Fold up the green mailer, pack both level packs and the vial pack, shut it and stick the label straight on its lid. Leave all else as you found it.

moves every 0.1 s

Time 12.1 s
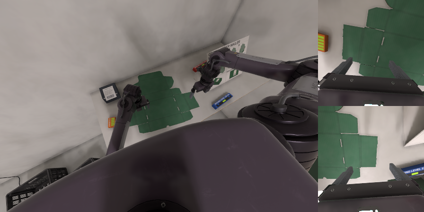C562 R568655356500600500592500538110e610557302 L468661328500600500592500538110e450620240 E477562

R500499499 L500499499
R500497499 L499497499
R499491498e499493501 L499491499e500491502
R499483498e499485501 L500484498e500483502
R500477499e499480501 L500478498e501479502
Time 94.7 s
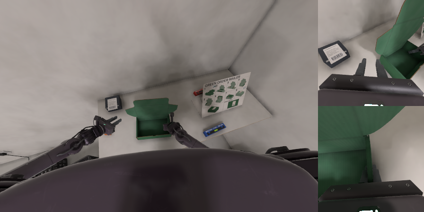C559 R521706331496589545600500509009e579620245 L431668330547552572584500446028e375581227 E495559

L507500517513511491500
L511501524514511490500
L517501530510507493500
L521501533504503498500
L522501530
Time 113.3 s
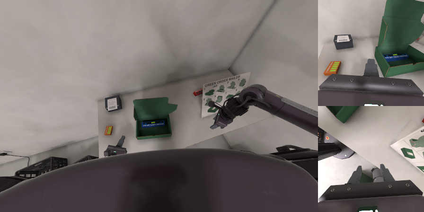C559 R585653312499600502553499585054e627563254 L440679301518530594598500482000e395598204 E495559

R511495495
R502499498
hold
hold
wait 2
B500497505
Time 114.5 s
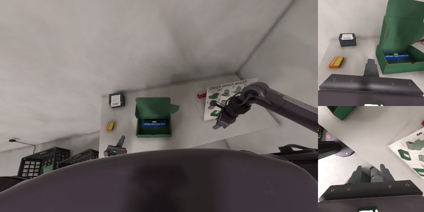C559 R586652311500600500554500584054e628562255 L441679301518530594598500482000e396598204 E495559

B496462558
B495458564
B495454569
B496451574
B496449577
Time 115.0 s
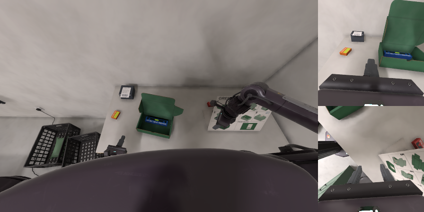C558 R586652311500600500554500584054e628562256 L440679302518530594598500482000e395598205 E495559

B496449579
B495448579
B495448579
B496449577
B496452574
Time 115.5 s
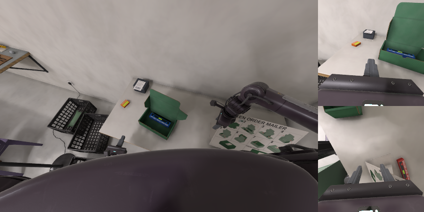C558 R586653311500600500554500584054e627562256 L440679302518530594598500482000e395598205 E495559

B496455569
B496458564
B496462558
B496467551
B496473543
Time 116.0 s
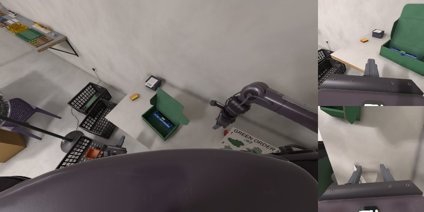C559 R586653311500600500554500584054e627562255 L440679301517530594598500482000e394598204 E495559

B497478534
B498484524
B499490514
hold
hold
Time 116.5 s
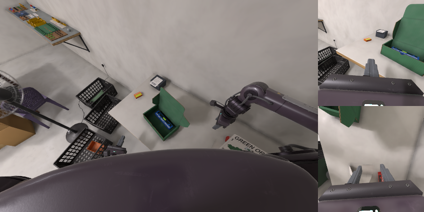C559 R586653311500600500554500584054e626563255 L440679301517531594598500482000e394598204 E495559

hold
hold
hold
hold
hold
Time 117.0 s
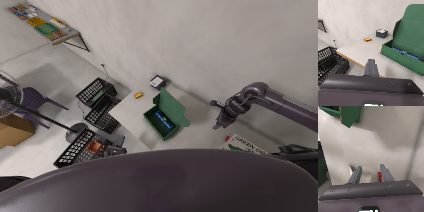C559 R586653311500600500554500584054e628562255 L440679301518530594598500482000e395598204 E495559

hold
hold
R513500499
R529501500
R544502501500499500500
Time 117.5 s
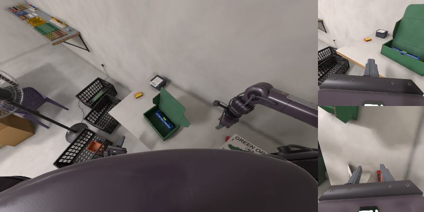C559 R592653311500600499554500584054e629555254 L440679301518530594598500482000e395598204 E495559

R552503502
R556502502501499500500
R556502500501499500500
R554505495501499500500
R552508488
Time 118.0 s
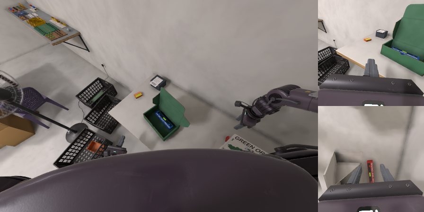C559 R622656311500600500552500585054e627536255 L440679301517530594598500482000e395598204 E495559

R548512479
R543515471
R539518465
R536520463
R532526465500499499500
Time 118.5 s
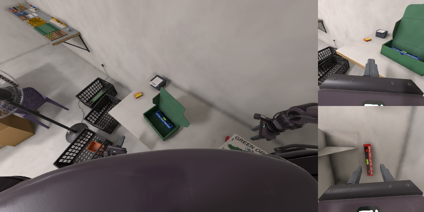C559 R646665295500600500552500586054e627533255 L440679301518530594598500482000e395598204 E495559

R526531470
R515532482
R505529493
R499517498
hold
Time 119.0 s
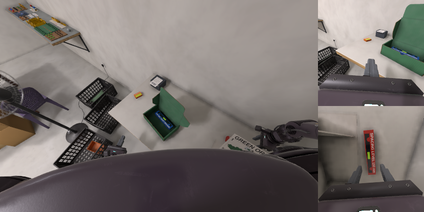C559 R653680287500600500551500586054e628547253 L440679301517531594598500482000e394598204 E495559

hold
hold
hold
hold
R497513501
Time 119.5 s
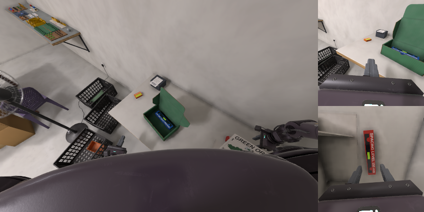C559 R653680287500600500551500586054e629546254 L440679301517530594598500482000e394598204 E495559

R495527502500501500500
R493537502
R493540503
R494538502
R496532501
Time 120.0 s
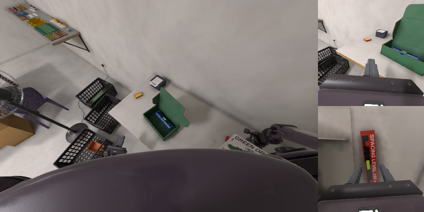C559 R651699289500600500552500585054e626569252 L440679301517531594598500482000e394598204 E495559

R498524499
R499516499
R500508499
hold
hold
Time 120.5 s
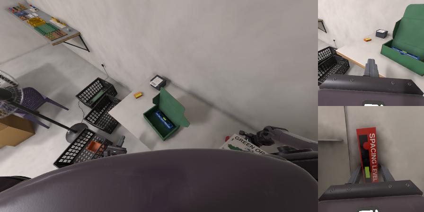C559 R650708289500600500552500586054e623578253 L440679301517530594598500482000e394598204 E495559

hold
hold
R499499499500500500493
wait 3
R499498500500500500493
hold
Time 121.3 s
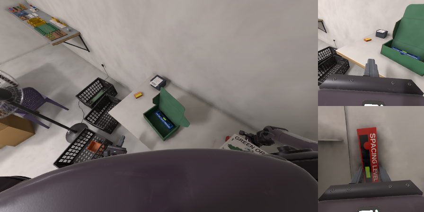C559 R650708289500600500552500586040e623578253 L440679301517530594598500482000e394598204 E495559

R499499499501500500493
hold
R500498499500500500500
R500491499
R499480499500500500493
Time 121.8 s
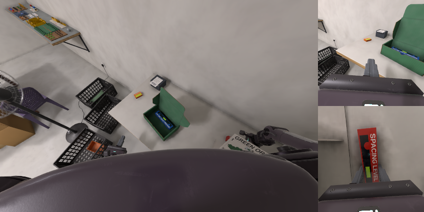C559 R650706289500600500552500586038e624576252 L440679301517530594598500482000e394598204 E495559

R500462499
R498449502500499500500
R488453513499493501500
R476467527499486503500
R469483538498481504500
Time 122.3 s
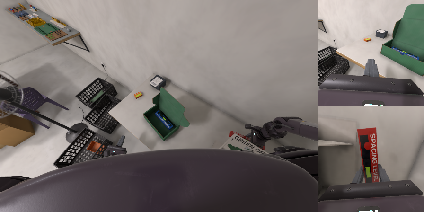C559 R646685296499600499542501591038e628557253 L440679302517530594598500482000e395598205 E495559

R466494542497478504500
R461497541497477504500
R458493538498476504500
R454487531498476504500
R450483523498477503500
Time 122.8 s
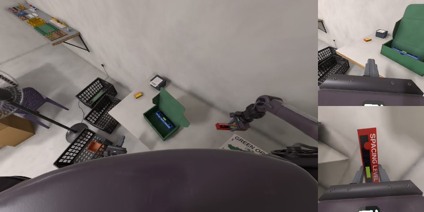C559 R624681317493599492499508600038e623572260 L440679301517531594598500482000e394598204 E495559

R448479513499480503500
R448476502499483503500
R450475490499487503500
R451475481500491502500
R452477474500495501500
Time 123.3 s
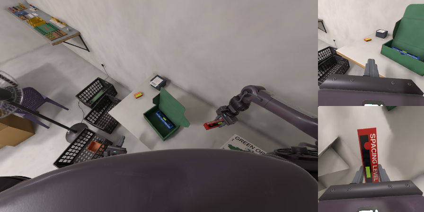C559 R597669317491599489469508595038e624571261 L440679301517530594598500482000e395598204 E495559

R454480470500499500500
R454485467501503500500
R454489464501505499500
R455495464501507499500
R455501465502510498500
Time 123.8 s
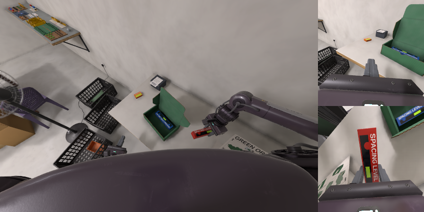C559 R572662300492599491475507597038e626567258 L440679301517530594598500482000e395598204 E495559

R454508466503513497500
R454514469503514497500
R455521473503516496500e479545507
R458525477503517496500e474543512
R465523483503514497500e475535510
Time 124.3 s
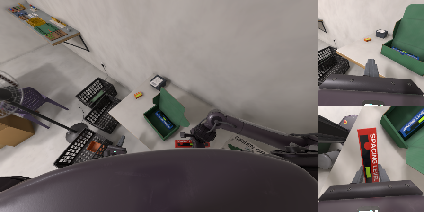C559 R547671285498600498503502600038e617587261 L440679301517530594598500482000e395598204 E495559

R474518488502510497500
R487510493501505498500
R496503496500502500500
hold
hold
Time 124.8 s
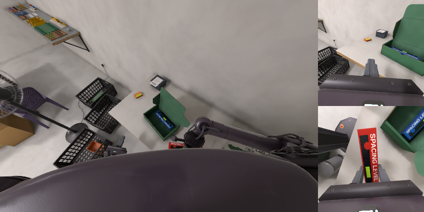C559 R540676281500600500513500599038e611595263 L440679301518530594598500482000e395598204 E495559

R501499500
hold
hold
R501499500
hold
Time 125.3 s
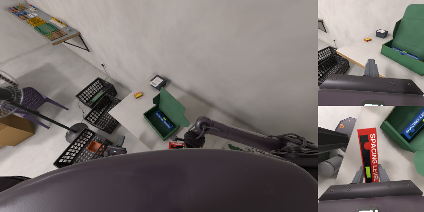C559 R540676282500600500513500599038e611594263 L440679301518530594598500482000e395598204 E495559

hold
R500500499
hold
B500502498
B500508490
B501517480
B502526470
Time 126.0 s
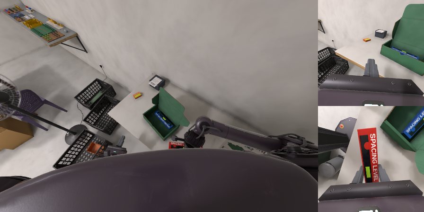C559 R539676282500600500513500599038e610594263 L440679301517531594598500482000e393598204 E495559

B503535460
B504542451
B505548444
B505553438
B506557433
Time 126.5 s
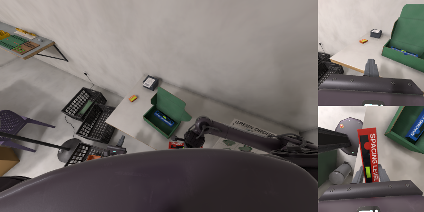C559 R540676282500600500513500599038e611595263 L440679302517530594598500482000e395598204 E495559

B507560430
B507561428
B507561428
B507560429
B506558432
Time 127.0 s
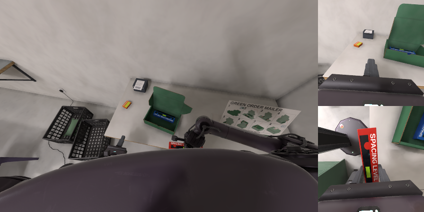C558 R540676282500600500513500599038e612594263 L441679302518530594598500482000e395598205 E495559

B505555436
B505549442
B504543449
B503536457
B502529466
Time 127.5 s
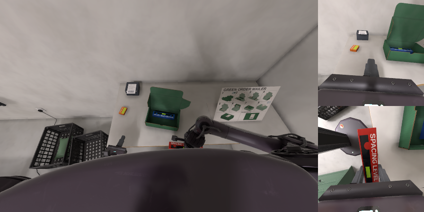C559 R541676282500600500513500599038e613594263 L441679302518530594598500482000e396598204 E495559

B502520476
B501512487
hold
hold
hold
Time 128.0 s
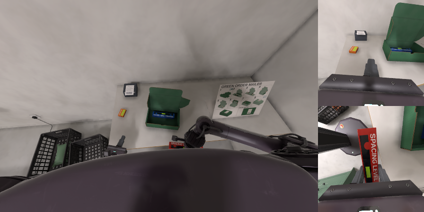C559 R541676282500600500513500599038e612594262 L441679301518530594598500482000e396598204 E495559

hold
hold
hold
R493500509e493502513
R487501521e486503527
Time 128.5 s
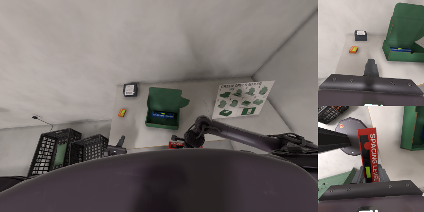C559 R539676283500600500513500599038e610595265 L440679302518530594598500482000e395598204 E495559

R481502531e480503537
R477503537e476500542
R476503539e473495544
R476503539e473490542
R475503539e471487540
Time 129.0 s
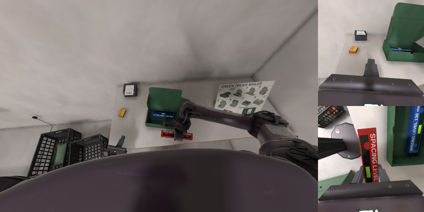C559 R527678303500600499513501599038e597593287 L440679301517531594598500482000e395598204 E495559

R475503539e470484538
R476502539e469486532
R477502539501501500500e468493524
R476503539
R477504538
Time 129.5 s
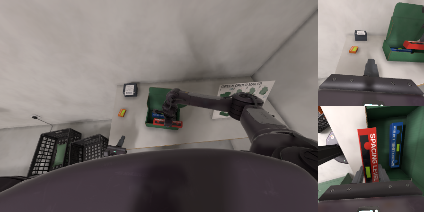C559 R514680326501600500514500599038e580588303 L441679301518530594598500482000e395598204 E495559

R480513533
R485525525
R492536513
R498542503
R502539498
